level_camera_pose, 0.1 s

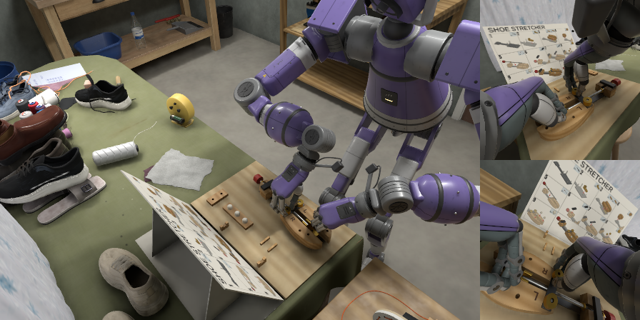R 73 793 640, -3 100 -4, -86 -4 -51, 14, tips 14 31 125, 24 60 126, 5 60 126, -10 43 56. L 157 793 602, -28 87 40, 93 14 34, 0, tips 15 -41 124, 22 -51 126, 4 -49 125, -11 -46 118. Base. Camera 1595, -5 68 73, 100 8 0
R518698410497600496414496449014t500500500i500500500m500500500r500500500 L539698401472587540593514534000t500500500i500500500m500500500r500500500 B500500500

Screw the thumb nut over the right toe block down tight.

R518698410498600497432496427015t501500500i500502500m500501500r500499500 L540700401473587541593513535000t500497499i499504499r499494503
